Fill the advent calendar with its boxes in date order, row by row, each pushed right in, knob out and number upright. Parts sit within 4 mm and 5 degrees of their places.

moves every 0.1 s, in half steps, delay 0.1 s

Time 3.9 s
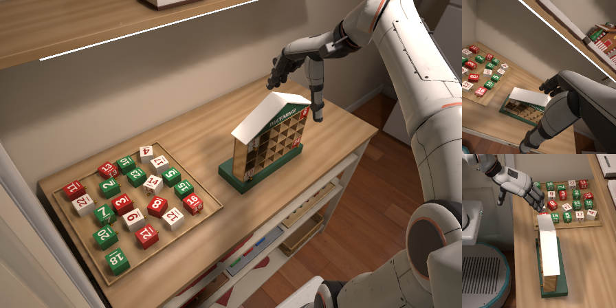C545 R548613412501600500442501581136t521485675i530648677m506649678r482650673l460647646e568573288

hold
Ri499500500m500498500
Ri497500500m500473498r500485502l500497502
Ri494500500m501437479r501441491l502469509
Ri493500499m502424446r502417458l509424494
Rm503448440r503433425l510416454
Rm502480459r502472437l506449436
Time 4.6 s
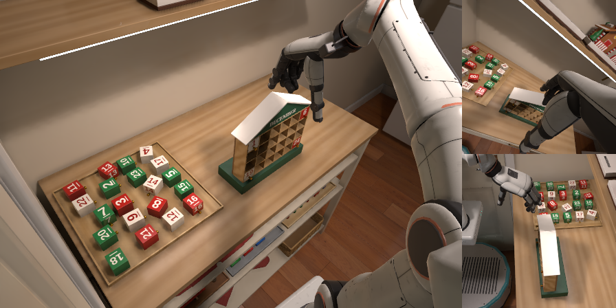C545 R548613412501600500442501581102t521484675i523645677m507571637r484570644l467584648e568573288

Rm501496485r501496469l501488453
R500500500m500499492r501500493l500502480
Rm500500494r500500497l501500495
Rr500500498l501500497 B495500500
B483499500
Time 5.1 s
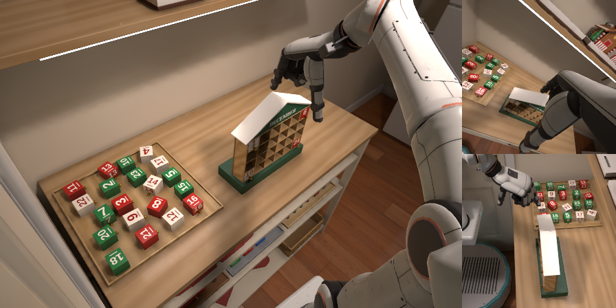C545 R548613412501600500442501581096t521484675i522643678m509562606r486557595l470554587e569573287

B472497500
Rl500501499 B471497500
B481498500
hold
hold
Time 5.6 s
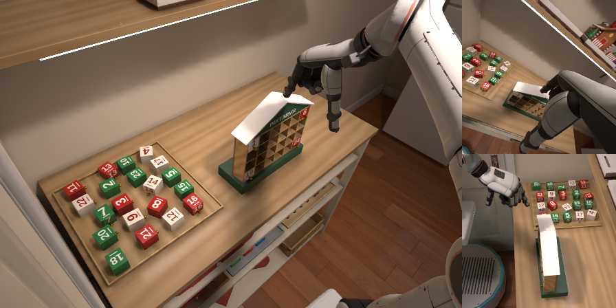C545 R556613403500600500442500581097t521484675i522643678m509562606r486557594l469555585e576573279

hold
hold
hold
hold
hold
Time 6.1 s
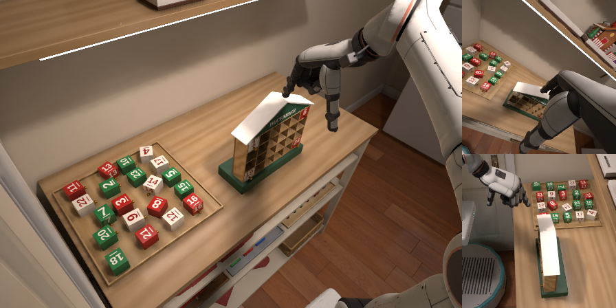C545 R555613404501600500442501581097t521484675i522643678m509562606r486557594l469555585e576573279

R500502500
R500512500e500512500
R500526500e500530500
R501540498e500542500
R501540498e500544500
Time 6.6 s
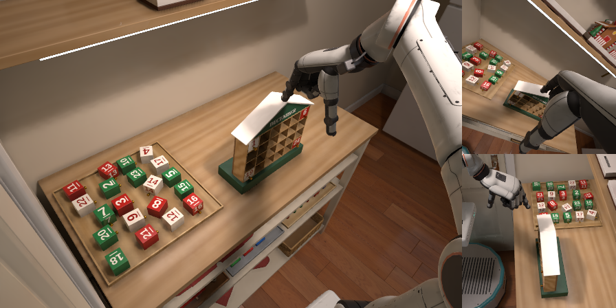C545 R555619404501600500442501581097t521484675i522643678m509562606r486557594l469555585e576578279

R500532500e500536500
R500516500e500518500
hold
hold
R483508502497498500500t500504501i500497500
